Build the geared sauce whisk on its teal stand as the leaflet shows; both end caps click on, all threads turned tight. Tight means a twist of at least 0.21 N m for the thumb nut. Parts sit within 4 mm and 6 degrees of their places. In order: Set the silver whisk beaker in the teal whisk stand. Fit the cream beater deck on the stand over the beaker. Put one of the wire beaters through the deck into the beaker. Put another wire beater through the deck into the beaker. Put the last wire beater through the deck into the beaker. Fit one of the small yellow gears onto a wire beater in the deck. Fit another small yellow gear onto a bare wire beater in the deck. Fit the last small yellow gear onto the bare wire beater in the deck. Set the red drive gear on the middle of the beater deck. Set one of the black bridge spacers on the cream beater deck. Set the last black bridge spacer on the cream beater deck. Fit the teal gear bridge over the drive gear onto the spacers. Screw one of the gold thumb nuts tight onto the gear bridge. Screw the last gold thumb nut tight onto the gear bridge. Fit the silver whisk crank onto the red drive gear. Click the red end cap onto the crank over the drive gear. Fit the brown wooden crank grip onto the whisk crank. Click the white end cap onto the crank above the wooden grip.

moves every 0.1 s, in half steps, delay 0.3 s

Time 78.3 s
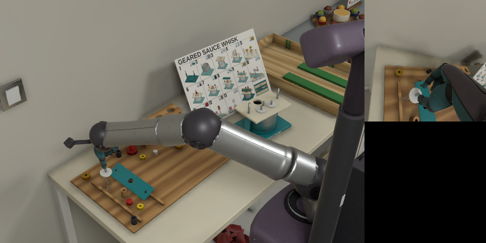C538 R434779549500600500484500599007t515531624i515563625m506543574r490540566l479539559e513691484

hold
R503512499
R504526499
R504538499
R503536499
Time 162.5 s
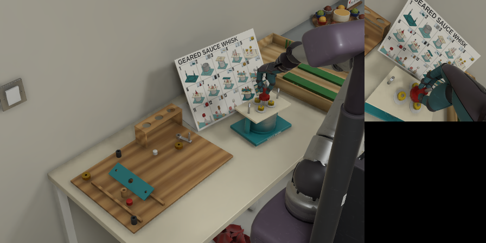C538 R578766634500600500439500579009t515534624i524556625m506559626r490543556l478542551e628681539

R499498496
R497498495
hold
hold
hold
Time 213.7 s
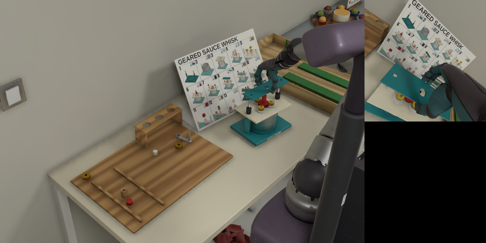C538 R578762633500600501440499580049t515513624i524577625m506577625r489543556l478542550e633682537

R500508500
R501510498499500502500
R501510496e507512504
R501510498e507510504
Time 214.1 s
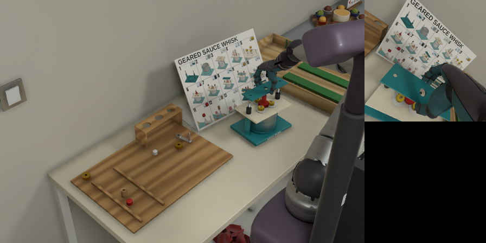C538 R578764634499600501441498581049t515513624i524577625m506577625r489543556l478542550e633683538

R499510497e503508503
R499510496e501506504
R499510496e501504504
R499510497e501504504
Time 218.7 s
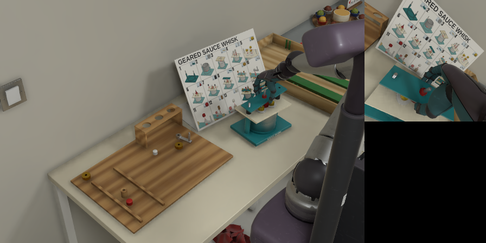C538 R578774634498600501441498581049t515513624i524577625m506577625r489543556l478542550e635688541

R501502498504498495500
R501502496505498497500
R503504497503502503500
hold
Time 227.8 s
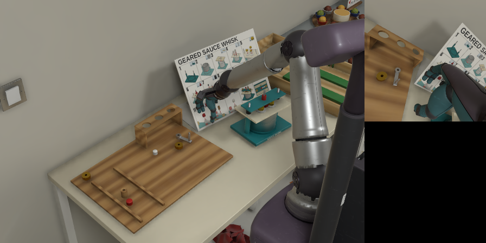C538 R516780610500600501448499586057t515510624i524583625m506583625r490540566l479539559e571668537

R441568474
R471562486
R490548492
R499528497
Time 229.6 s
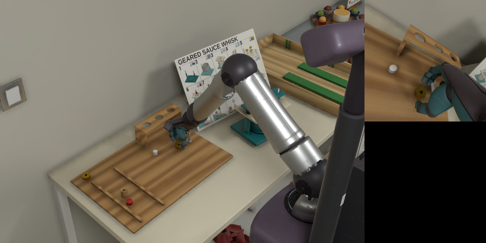C538 R495804602500600500451500587044t515517624i524576625m506576625r490540566l479539559e540682533

Rt499495501i501502501m500502501r500500501l500500501
hold
hold
hold
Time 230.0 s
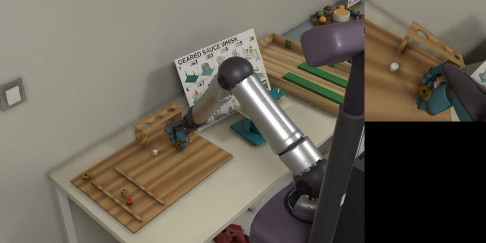C538 R495806602500600500451500587031t516525623i523571625m506571624r490540564l479539558e537684533

R502500501t500499500
R503500503
hold
hold
hold
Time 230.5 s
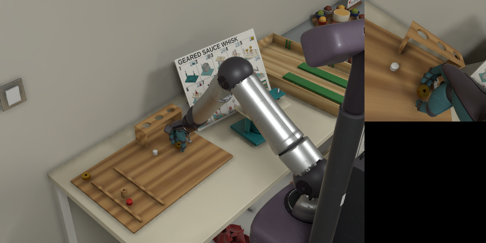C538 R495806602500600500451500587041t515519624i524575626m506575625r490540566l479539560e537684533

Rt500505500i500494500m500495500
hold
Ri500493499m500495500
Rt500504500i500493499m500495500
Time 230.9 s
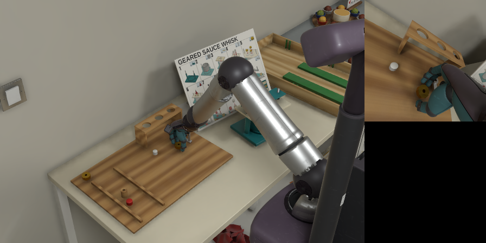C538 R495806603500600500451500587039t515520624i524573626m506574625r490540566l479539560e538684533

Ri500494500m500495500
Rt500504500i500498500m500495500
Rt500499500i499502500m500495500
Rt501501500i499498500m500499500
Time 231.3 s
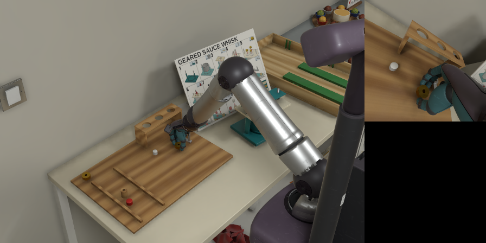C538 R495806603500600500451500587027t515524624i524566625m506567625r490540566l479539560e538684533

Rt501508498i499494499m500497498r500500499l500500499
Rt501515497i499492498m500496498r500500497l501500497
R503496499t500512497i499494498
R503482499t501513497i499494498m500496498r500500497l501501497
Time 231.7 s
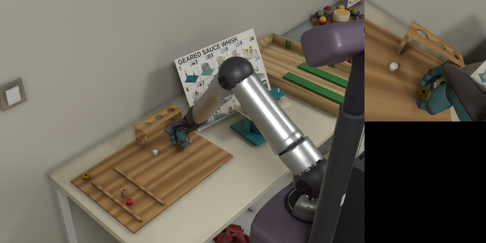C538 R495806603500600500451500587026t515523625i524565626m506565626r490540566l479539560e538684533

R504466499i499493498m500495498r500500497l501500497
R512442502l500500498
R525428506t501513497r500500497l500500498
R549422516t501515497i499492498m499494498l500500498e593448518
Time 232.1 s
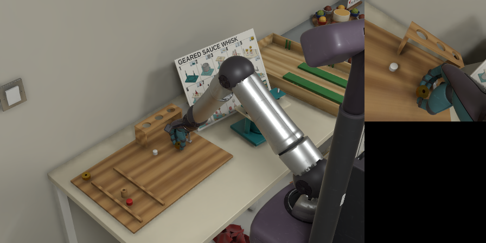C538 R495805602500600500451500587024t515526624i524565625m506564625r490540562l479540556e538684533

R574428524t502516496i499491498m499493498r500501497l500501498
R595436531500502500500t502517495i499490497m500493497l500501498
R601444531r500501498
R603448532m500493497r500501499l500501499
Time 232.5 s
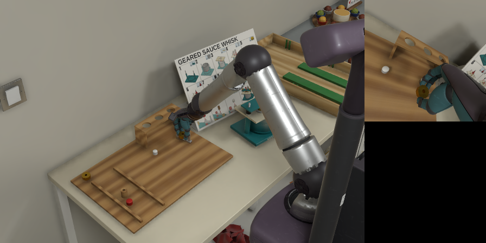C538 R501793604500600500451500587023t515526624i524565626m506564625r490540559l479540553e549675534

R606448531
R605448533500502500500
R607448533r499501499
R605450533
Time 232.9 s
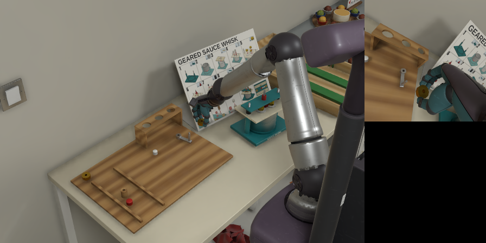C538 R520782610500600501452500588023t515526624i524564625m506564625r490541557l478541551e570668537

R605448533
R605448533499502502500
R603450532
R594456527500502500500e587512486
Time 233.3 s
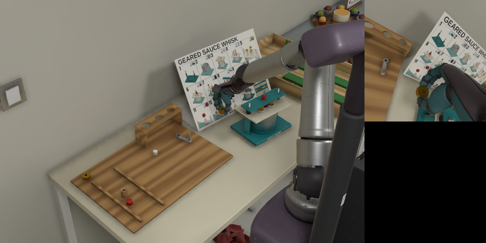C538 R539773616500600501452500588023t515526624i524564625m506564625r490542556l478541551e592666537

R579466522500502500500
R552488515
R529510508
R510516501
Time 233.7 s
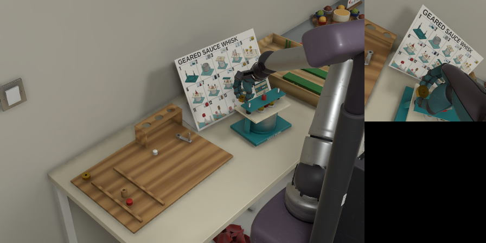C538 R557764621500600501453499588023t515526624i524564625m506564625r490542556l478541551e611667534

R504510499
hold
hold
hold
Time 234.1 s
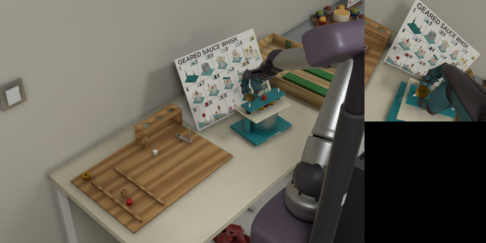C538 R563766623500600500454500589023t515526624i524564625m506564625r490542556l478541551e616669534

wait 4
R499498496
R499502496
R499506496
R501508496
R501508496
R499506496
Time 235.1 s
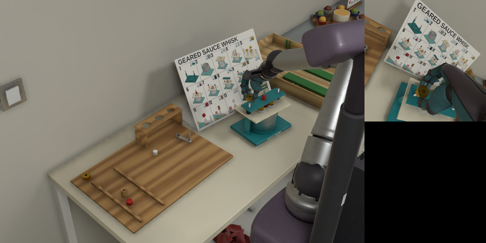C538 R562766623500600500454499589023t515526624i524564625m506564625r490542556l478541551e616669534

R499506496
R499508496
R501510496
R501510498
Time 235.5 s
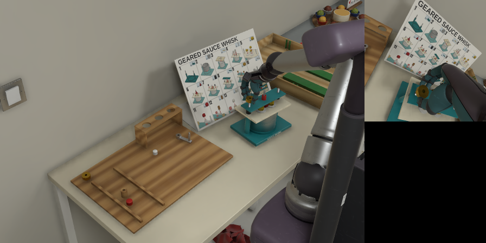C538 R563768623500600500454500589023t515526624i524564625m506564625r490542556l478541551e616669534

R501510498
R501510498
R501510496
R501510496
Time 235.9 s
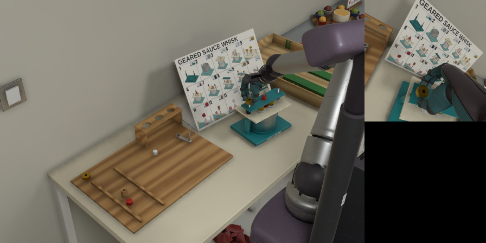C538 R562770623500600500454499589023t515526624i524564625m506564625r490542556l478541551e615670535

R501510496
R499510496
R499510496
R501498498t503516496i498489497m500494498r500501499
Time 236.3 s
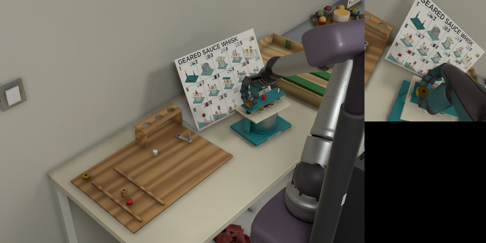C538 R563772623500600500454499589023t515526624i524564625m506564625r490542556l478541551e615670536

R501496496
hold
hold
hold
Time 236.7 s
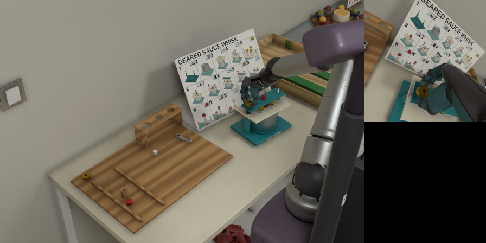C538 R563772623500600501454499589023t514526624i524564625m506564625r490542556l478541551e615670537

hold
R499500496498514499500
R499500496499530497500
R500500494499548497500
R500500494499560497500e363460476
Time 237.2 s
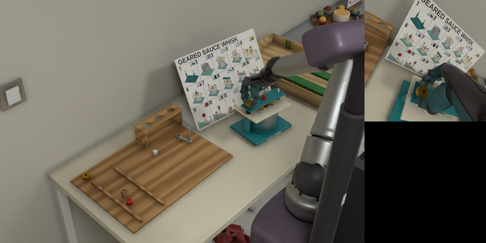C538 R563772623500600500454499589023t515526624i524564626m507564625r490543556l478541551e615670536

R500500494500562500500
R501498496500556500500
R501498496500538500500
Rt505516496
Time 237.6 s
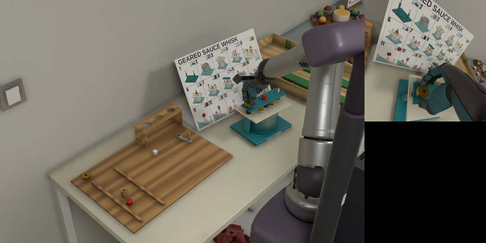C538 R562772623500600499488501599023t514527624i524564626m507565625r490543556l478541551e591662533

R501498496501506498500
hold
R499500496
hold
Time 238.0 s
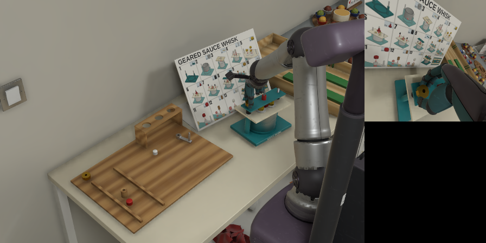C538 R563772623500600499504501600023t515526624i524565626m507565625r490543556l478541551e583662531

Rt503513497i498490497m500494498
R499498496t501505499i499496499m500498499
R501498496t500499500i500501500m500501500
R512498502500496500500t500497500i500503500m500503500
R520498511500490500500t500495500i500504500m500504500
R499498516500486500500t500492500i500509499m500508500r500499502l500499503
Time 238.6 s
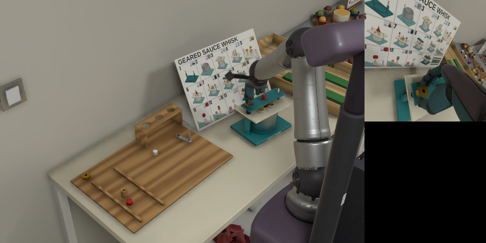C538 R563772622501600500504500600024t515526624i524565626m507565625r490543556l478541551e582662531

R463498522499484502500t500495500i500507499r500498506
R448500529499484502500r500499504l501498504
R457498541502484501500i499500500l501499504
R481498544502484501500t502506500r500498504l501499504
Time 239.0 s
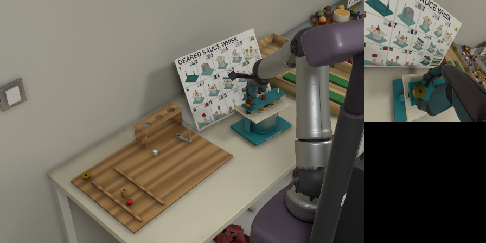C538 R564772624501600500500500600035t515521624i524571626m507570625r490543556l478541552e586662532

R506498540502484501500t500508500l500500504
R535498520500484500500t499507500l500500502
R553498499500484500500t498504500r500500502l500500501
R557500473500484500500t495501500
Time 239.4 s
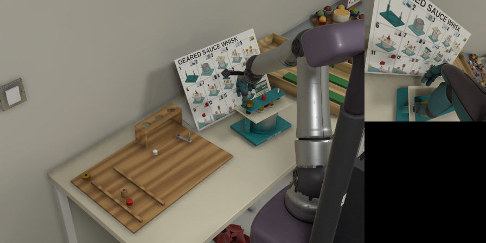C538 R556772632501600499488501599043t517516624i524574625m507575625r490540563l479539558e590668539

R548502451500484500500t492494500
R526504447500484500500t492486501r500501501
R499502458500484500500t496483502
R465500478500484500500t499489501
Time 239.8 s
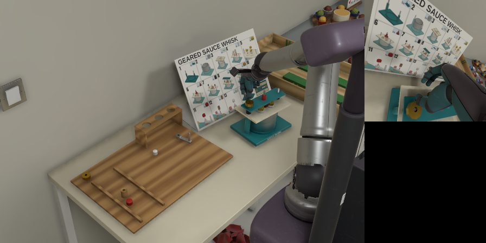C538 R564771632500600500478500598026t518533622i523574625m507575625r490539565l478539559e601667538

R442500491500484500500t502498501
R439500507500484500500t503502500
R450498524500484500500
R471498537499484502500t504508500e528540537
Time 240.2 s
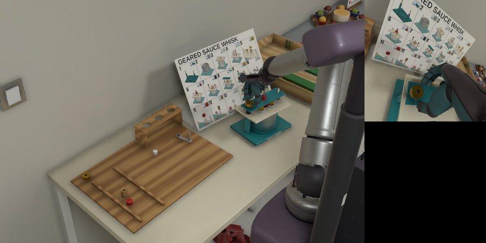C538 R564772625501600500470500595042t512517624i523574625m507575625r490540566l478539559e604666536

R495498540499486502500t502510499e543544535
R528498530500486500500t500509499
R550498514502484501500t498505499
R560498490502484501500t496502500
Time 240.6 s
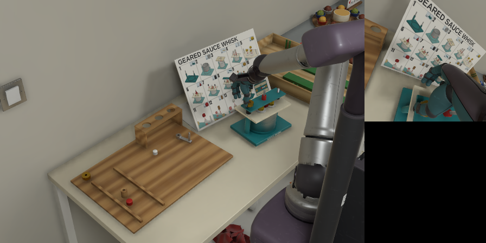C538 R554772628501600499460501592045t516514625i523574625m507575625r490540566l478539559e604671541

R557500466500484500500t494496501
R537502458500484500500t494489502
R511504459500484500500t497484503
R475502468500484500500t500487502
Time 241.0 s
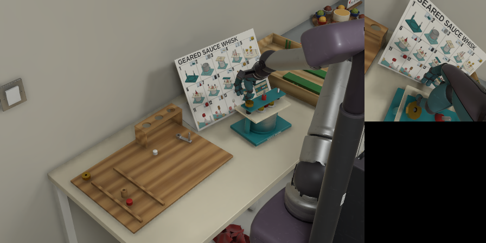C538 R560772632500600500451500587028t519531622i523574625m507575625r490540566l478539559e615676543

R447500474500484500500t501495501
R439498488500484500500t502500500
R443498507500484500500t504505499
R458498524500484500500t505509499
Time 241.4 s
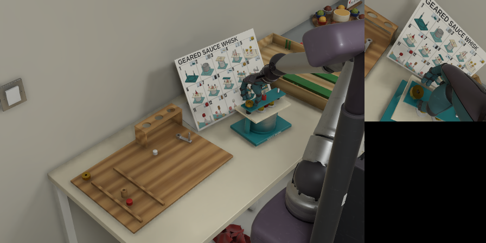C538 R563772626500600500443500582041t513519625i523574625m507575625r490540566l478539559e622677540

R482498536500486500500t502511499
R513498536499486502500t499510499
R541498528499486502500t497506499
R559498507502484501500t496502500e562542497
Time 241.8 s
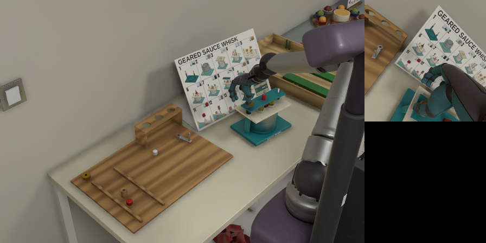C538 R553773626501600499435501576045t517514625i523574625m507575625r490540566l478539559e620680544

R564500485502484501500t494496501
R550502470500484500500t494490502
R523502463498484499500t498485503
R485500461500484500500t500487501
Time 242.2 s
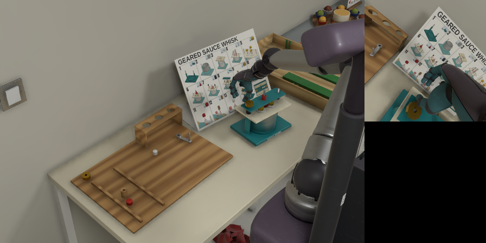C538 R558772631500600500427500568026t517533622i523574625m507575625r490540566l478539559e629689546

R456500460500484500500t501495500
R444500473500484500500t502500500
R440498491500484500500t503504500
R452498512500484500500t504509500
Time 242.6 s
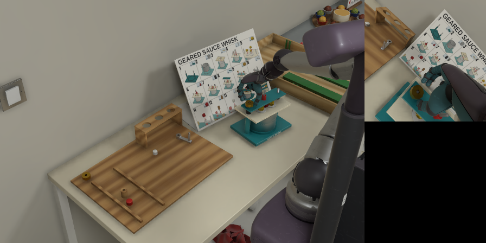C538 R562772626500600499421501562040t513519624i523574625m507575625r490540566l478539559e634690544

R470498528500484500500t501512499
R502500539502484501500t499511499
R531500540502486501500
R554500522500486500500t497502500
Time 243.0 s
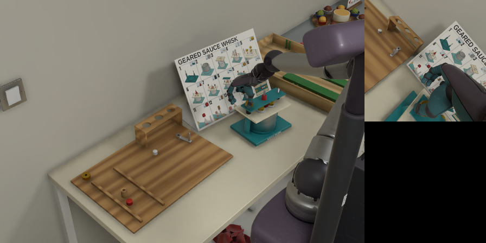C538 R552773624501600499415501552044t518515625i523574625m507575625r490540566l478539559e629693549

R565500502500484500500t495497501
R556500485500484500500t495490502
R535502476500484500500t498485502e533522490
R513500481t500487501e519514494
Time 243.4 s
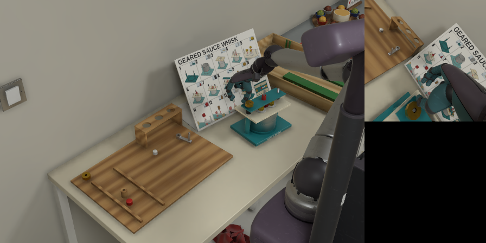C538 R555773629500600500411501545028t518531622i523574625m507575625r490540566l478539559e631698551

Rt501494500e507508498
Rt502499500
R501498498t502501500
hold
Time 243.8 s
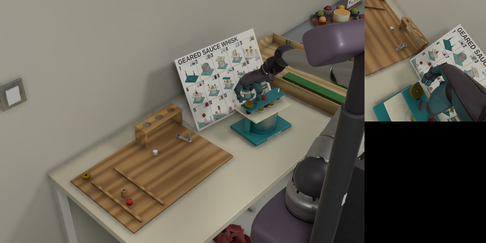C538 R562773627500600500407501536040t513520624i523574625m507575625r490540566l478539559e637702549

R500498494
R485496476500496500500t500501500
R468496456501492503500
R453496457501490503500
R444496471499492502500
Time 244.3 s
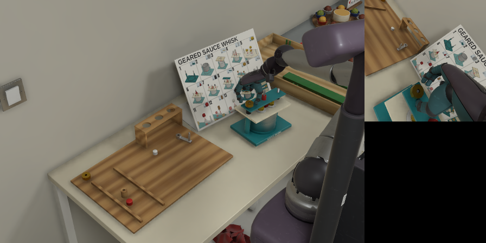C538 R562773626501600500407501536041t515519624i523574625m507575625r490540566l478539559e637702548

R448498500500492500500t504508500
R460498520500492500500t502511500
R492500537500490500500t499511499
R521500545500490500500
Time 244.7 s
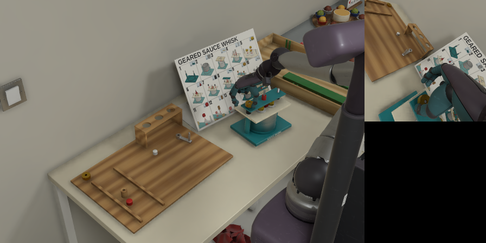C538 R556773620500600500405500531048t515511625i523574625m507575625r490540566l478539559e636700548

R548500535502490501500t495503499
R561500518502492501500t494497501
R556500497500492500500t494491502
R538502481500492500500t497485503
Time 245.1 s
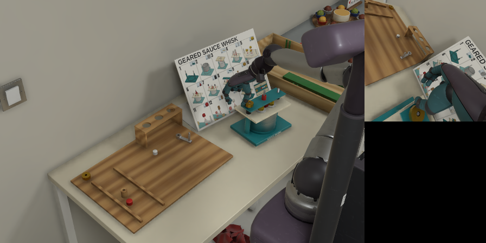C538 R552773626500600499403500526033t520527623i523574625m507575625r490540566l478539559e631704553

R507502460500490500500t500486502
R480500445500490500500t502492501e518492485
R459498451500490500500t502498500e501492496
R450498467500492500500t504504499e487496508
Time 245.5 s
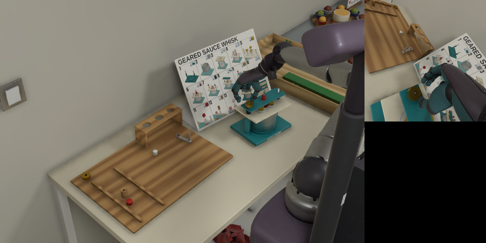C538 R561773627500600500402500521035t512524624i523574625m507575625r490540566l478539559e635706551

R450498492500492500500t505508499e472504520
R460498514500492500500t502512499
R484498537500490500500t499510499
R511498550500490500500t497508499
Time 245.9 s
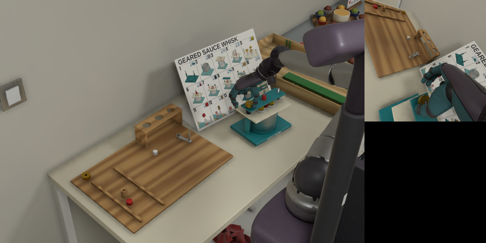C538 R556773619500600500401500515049t514510625i523574625m507575625r490540566l478539559e637705550

R541500543502492501500t495503500
R558502528502492501500t494498501
R557502506500492500500t495492502
R542502489500490500500t498486502
